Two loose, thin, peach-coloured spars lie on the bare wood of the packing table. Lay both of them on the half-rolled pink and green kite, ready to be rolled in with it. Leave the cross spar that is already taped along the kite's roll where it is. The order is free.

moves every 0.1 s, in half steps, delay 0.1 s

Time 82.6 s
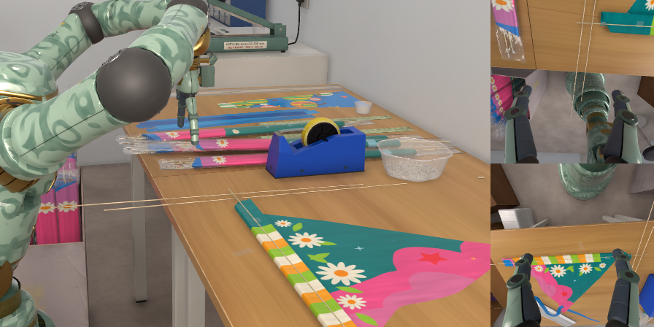C519 R481579521500600500471500596083t500451596i500549597e469548460 L473588602500600500530500404083t500550596i500451597e419555634

R498498499 L498498499
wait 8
L497500500t500499500i500501500
L497506498t500491499i500511497
L495514496t500488496i500512496
L495526496t500489494i500511493
L495538493500502500500t500491492i500512490
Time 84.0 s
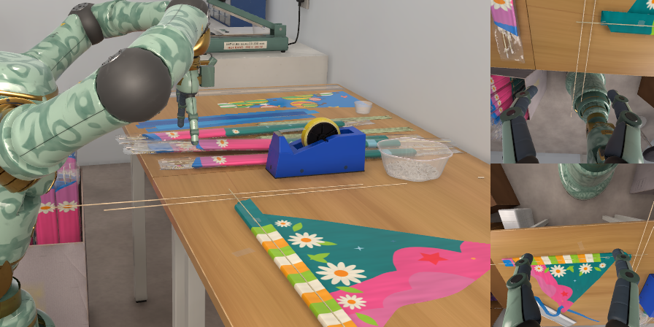C519 R481579521500600500471500596083t500451596i500549597e469548460 L473589602500600500530500404071t500542596i500460596e419556634

L493554489t500487491i500511491
L490564490t500488493i500511494
L490570490500502500500i500510497
L492572488t500492498i500510499
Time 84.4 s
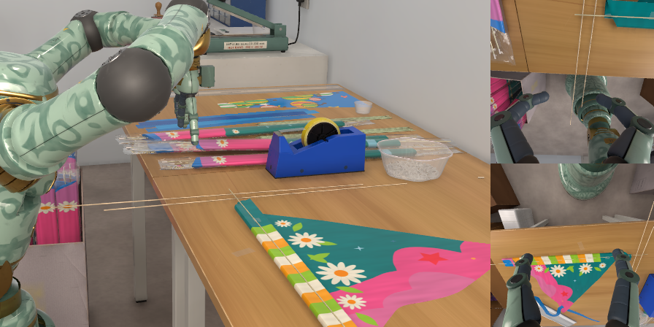C519 R481579521500600500471500596083t500451596i500549597e469548460 L471600600500600500529500404043t500527586i500473586e419560636

L492570488t500487500i500512500
L493564489t500486497i500507497e509518502
L493556492500502500500t500499500i500503500
L493546492t500499499i500504498
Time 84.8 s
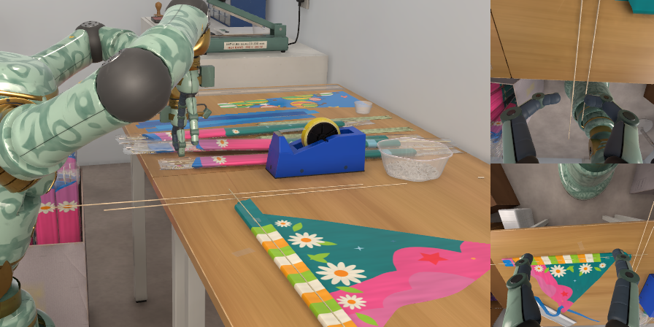C519 R481579521500600500471500596083t500451596i500549597e469548460 L470616598500600500528500404019t500514584i500485585e421565636

L495536493t500498498i500517491
L495526496t500500501i500502501
L497518498t500499500i500502500
L498512499t500500502i500493505
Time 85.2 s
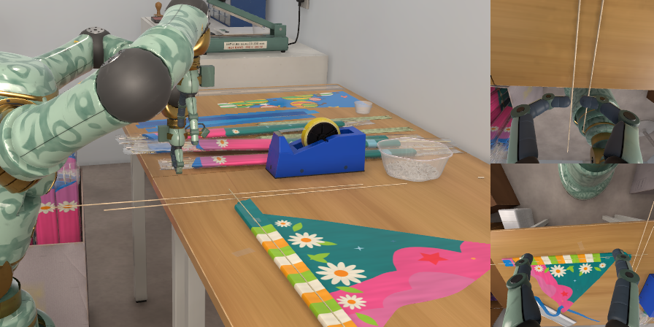C519 R481579521500600500471500596083t500451596i500549597e469548460 L469624597500600500527500404006t500512583i500495580e422568637

L498508499
L498504499
hold
hold
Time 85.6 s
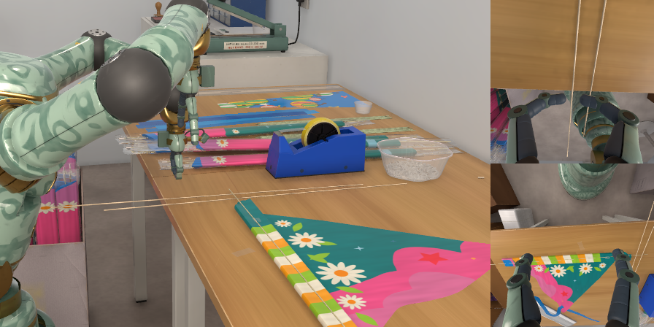C519 R481579521500600500471500596083t500451596i500549597e469548460 L469626596500600500527500404013t500512584i500488585e422569637

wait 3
L496496499
hold
L498498499
hold
hold
L498506499
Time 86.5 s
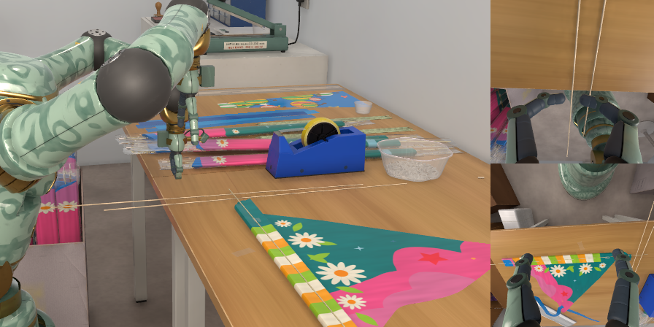C519 R481579521500600500471500596083t500451596i500549597e469548460 L469626596500600500527500404013t500512584i500488585e422569637

L498514499
L497524498
L497532498
L500538497500500497500
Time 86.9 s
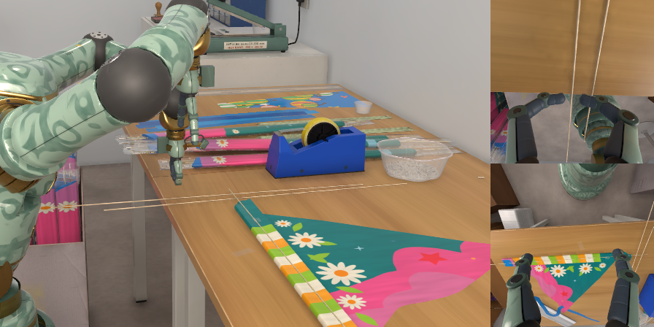C519 R481579521500600500471500596083t500451596i500549597e469548460 L469630596500600500527500404013t500512584i500488585e423571637

L500538497
L498532499
L497522500
L498512499
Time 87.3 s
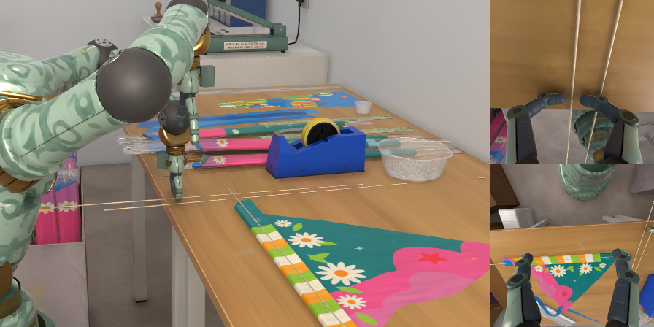C519 R481579521500600500471500596083t500451596i500549597e469548460 L469638596501600500527500404013t500512584i500488585e424574636

L498506499
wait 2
Lt500495501i500504501
L497502500e505494497
L497500500
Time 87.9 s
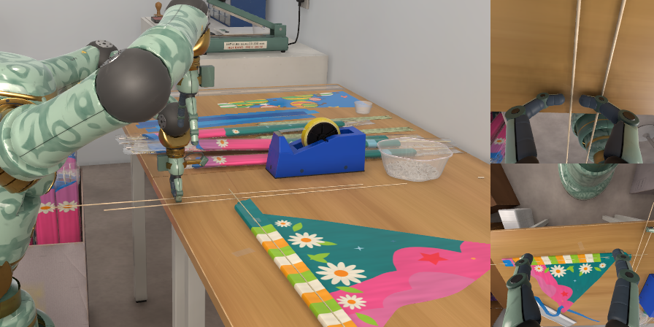C519 R481579521500600500471500596083t500451596i500549597e469548460 L469638596501600500527500404012t500511583i500488584e425575636

Lt500498501i500504501
L497500500t500498501i500504501
L498496503t500498501i500504501
L494494513500504500500t500497501i500504501
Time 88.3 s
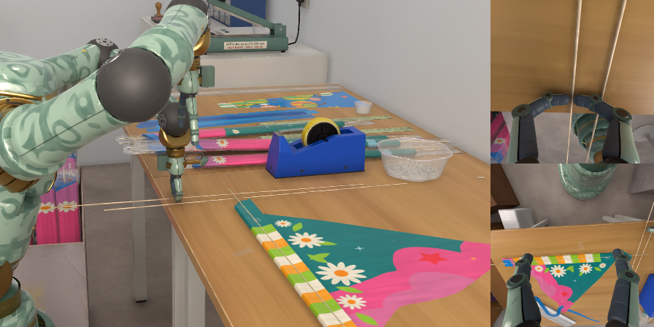C519 R481579521500600500471500596083t500451596i500549597e469548460 L469638596501600500527500404003t500507584i500493584e425574636

L491494524500506500500t500497500i500505500
L488490534500510500500t500498498i500505497
L489484540500512500500t500490491i500516486
L488472537500512497500t500485483i500522474
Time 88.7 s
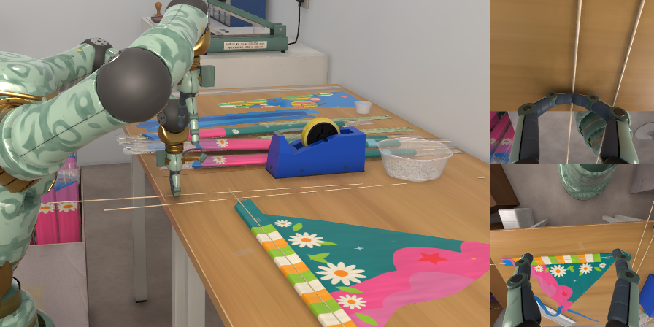C519 R481579521500600500471500596083t500451596i500549597e469548460 L468637601501600500522500403000t500505585i500496586e420574638

L492458529501512496500t500483481i500523470
L492448519501514496500t500483481i500524470
L493444509501516496500t500483482
L493454502501514498500
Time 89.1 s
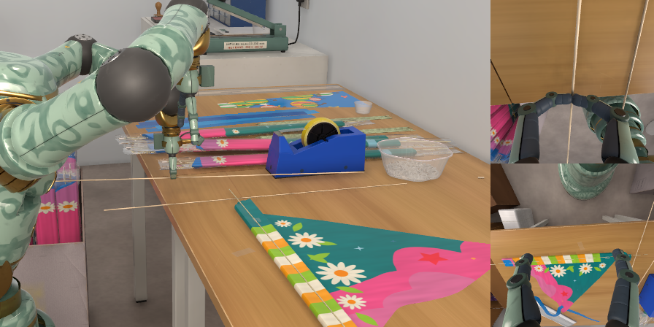C519 R481579521500600500471500596083t500451596i500549597e469548460 L466629607503600500513500401000t500504584i500495585e413572640

L496470499501510498500
L497486498500506500500
hold
hold
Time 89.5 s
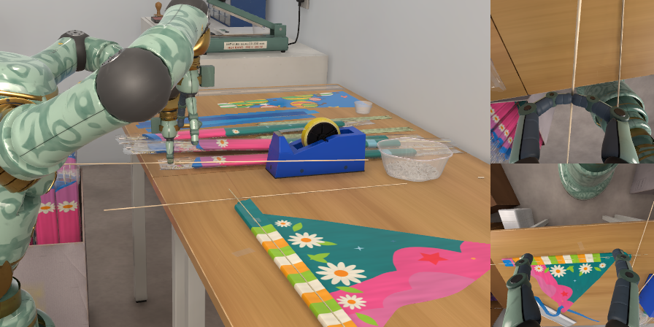C519 R481579521500600500471500596083t500451596i500549597e469548460 L465623608504600500505500400000t500504585i500495585e410571641

L506498492501504498500
L514496483503508500500
L524494470504516498500e542482485
L534492458505524497500
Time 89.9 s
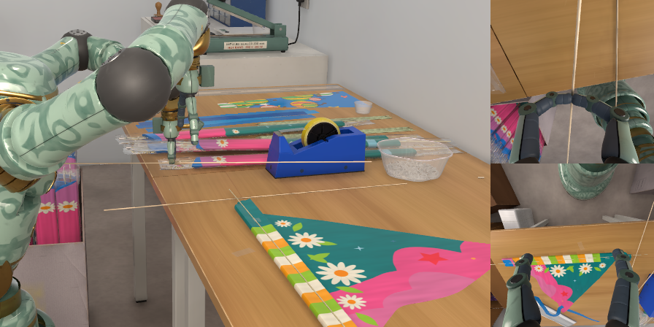C519 R481579521500600500471500596083t500451596i500549597e469548460 L467622606504600501502501400000t500504585i500495585e413570640

L545492447507532498500
L551492439508536499500
L553490437510536497500
L553490437508536496500
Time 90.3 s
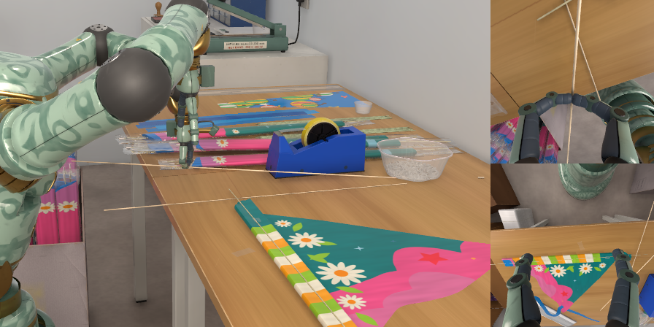C519 R481579521500600500471500596083t500450596i500549597e469548460 L476621596506600505480506402000t500504585i500495585e426566634

L553490437508536496500
L553492437508538496500e567490441
L554494436508538496500
R497500500 L558496434507536495500
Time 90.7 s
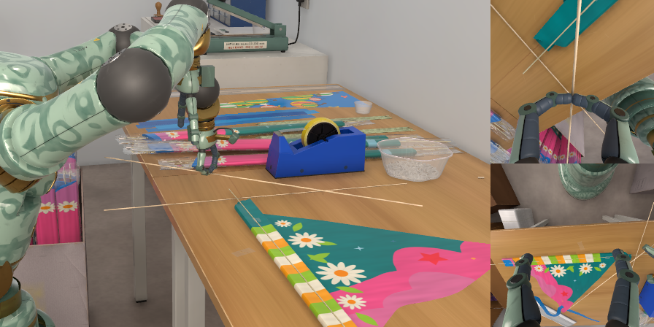C519 R481579521500600500471500596083t500451596i500549597e469547460 L490619580511599509451513414000t500504585i500495585e444563620

L560502431507536495500
L562508429504538495500
L564510426504538495500
L564510426505536494500e545520418
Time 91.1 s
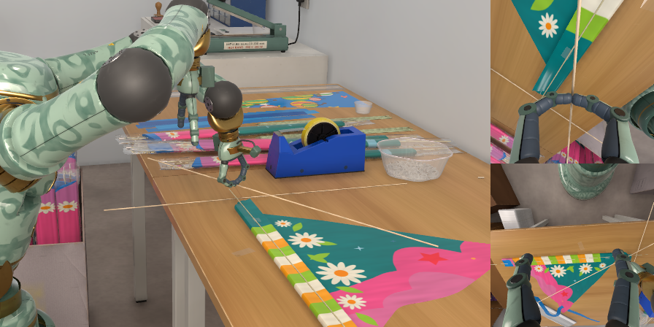C519 R481579521500600500471500596083t500450596i500549597e469548460 L501620567516598510433518428000t500504585i500495585e453565609

L564510426503536492500e540522414
L563510427502536494500e533524411
L560512431504536495500
L557514435504534495500
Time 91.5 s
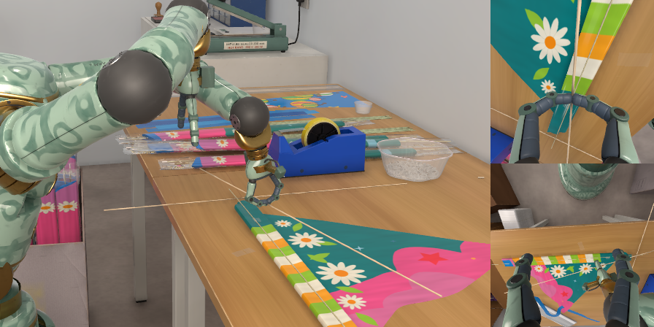C519 R481579520500600500471500596083t500450596i500549597e469548460 L516623551522597508417523450000t500504585i500495585e461570591

L547524448504526495500
L533530462505518497500
L518534481506512499500
L505534494504506501500
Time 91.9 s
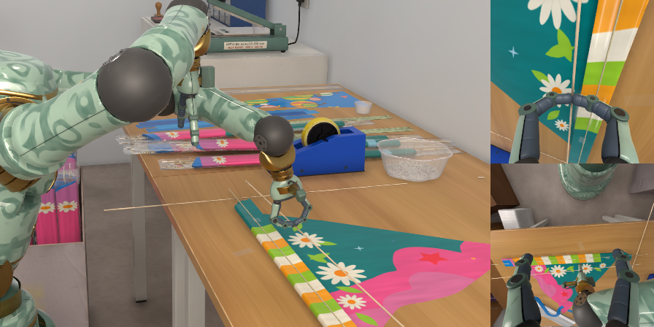C519 R481579520500600500471500596083t500450596i500549597e469547460 L526628539525597506409526468000t500504585i500495585e464577573

L497528500
L496520502503500500500i500524468
L496512502
L496506502
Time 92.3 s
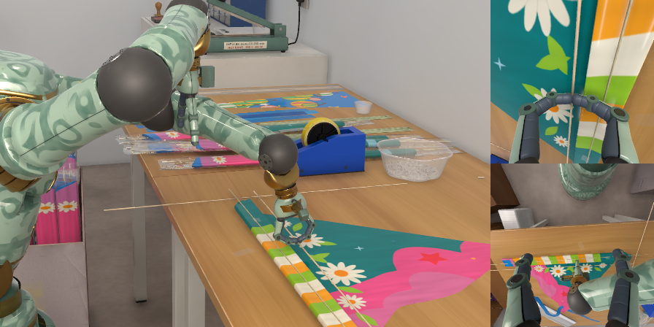C519 R481579521500600500471500596083t500450596i500549597e469547460 L528634538525596508408526471000t500504585i500495585e464582568

hold
L496498502
hold
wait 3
L493496505
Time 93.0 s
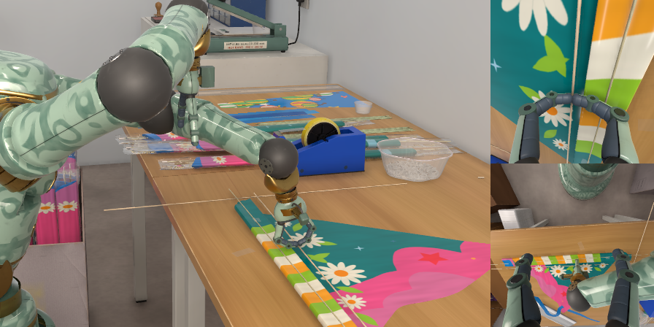C519 R481579520500600500471500596083t500450596i500549597e469547460 L528635538525596509408526471000t500504585i500495585e463583567

hold
hold
hold
L499498502t500490492i500517486
